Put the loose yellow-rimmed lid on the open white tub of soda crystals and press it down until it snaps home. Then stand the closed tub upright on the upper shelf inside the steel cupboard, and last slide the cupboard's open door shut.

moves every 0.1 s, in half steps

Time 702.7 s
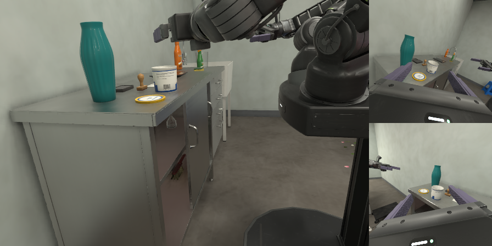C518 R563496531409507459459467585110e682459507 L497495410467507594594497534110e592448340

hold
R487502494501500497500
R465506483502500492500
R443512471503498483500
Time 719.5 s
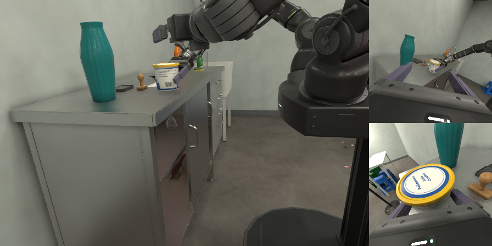C518 R476537509445547431422500563101e577453534 L496496410467507594594496533110e592448340

R570476476498506501500
R587486472500508500500
R593494467500508500500
R595496466500508500500
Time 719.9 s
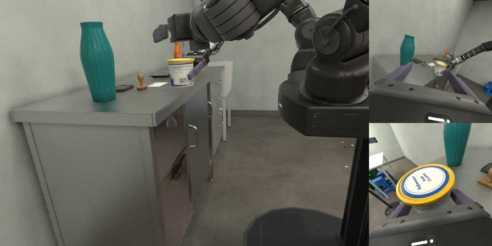C518 R493534503440547435426499568101e592442532 L496496410467507594594496533110e592448340

R593500467499508498500
R589516468497508499500
R578538473498506501500
R548568485500506500500
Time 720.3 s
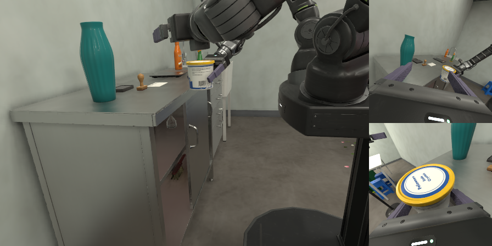C518 R512538496436547439431500572101e603436530 L496496410467507594594496533110e592448340

R520590494500506500500
R505598497500506500500e425556535
R502600499e425566535
R503600501502504499500
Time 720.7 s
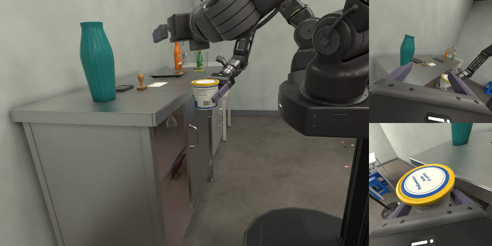C518 R514560495434547442434500575101e588449538 L496496410467507594594496534110e592448340

R501598502500506500500
R501598502500506500500
R503598501500506500500
R502598499500506500500
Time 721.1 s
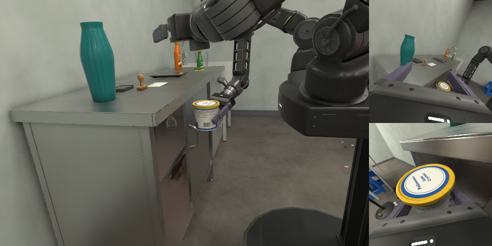C518 R514583495431546445437500578101e575469546 L496496410467507594594496534110e592448340

R502596499502506499500
R503592501502506499500
R503584501500504500500
R503564501
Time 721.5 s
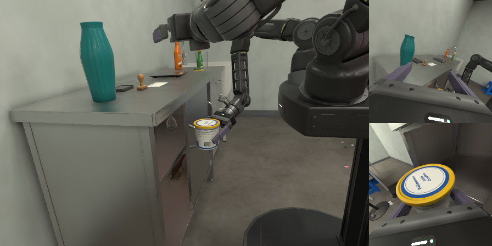C518 R514604495429547447440500580101e569490549 L496496410467507594594496534110e592448340

R502542499500502500500
R503520501
hold
hold
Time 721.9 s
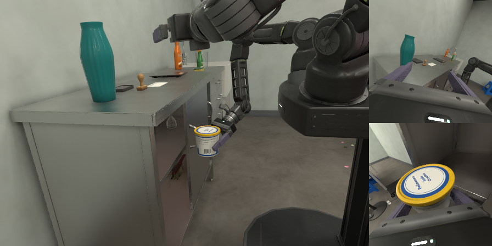C518 R514610495428547448441500581101e568496549 L496496410467507594594496534110e592448340

R500496500
R497498499500502500500
R479502502500508500500
R456510502500514500500
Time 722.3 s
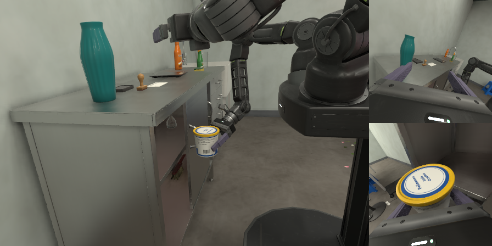C518 R512611495427547450443500582101e567497548 L496496410467507594594496534110e592448340

R433518503500522500500
R415520506500528500500
R408522505500528500500
R403520506500526500500
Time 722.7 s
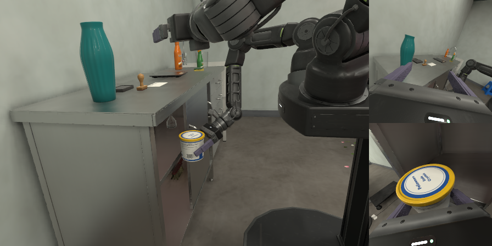C518 R494616496419547464460500591101e563504544 L496496410467507594594496534110e592448340

R405518508500522500500
R405516508500518500500
R403514509500516500500
R402510507501514502500
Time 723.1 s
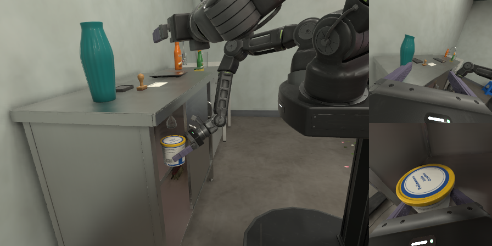C518 R472621497415547476473501596101e557512536 L496496410467507594594496534110e592448340

R405508508501512502500
R412508508500512500500
R429508508500510500500
R448506505500506500500
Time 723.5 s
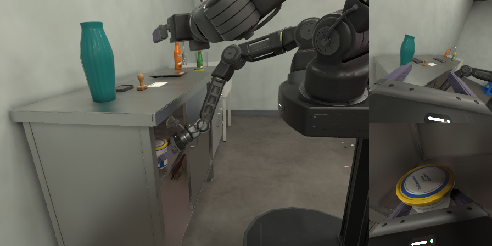C518 R452624498413547484482500598101e553520526 L496496410467507594594496534110e592448340

R470510505500504500500
R487514502
R496516501
R499516503501500502510
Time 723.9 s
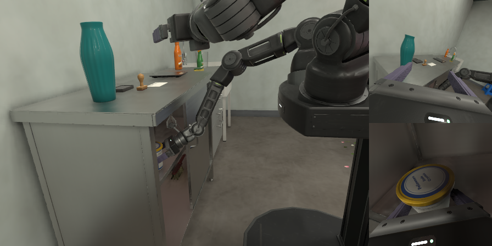C518 R448628499413547485483500599101e553526523 L496496410467507594594496534110e592448340

R503510501
R503500501
hold
hold
hold
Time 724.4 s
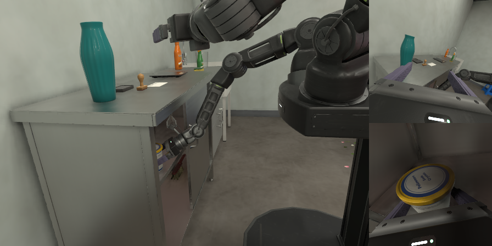C518 R448629499413547485483500599110e553527522 L496496410467507594594496534110e592448340

R525494505
R549488509
R573482512
R589482516500502500460
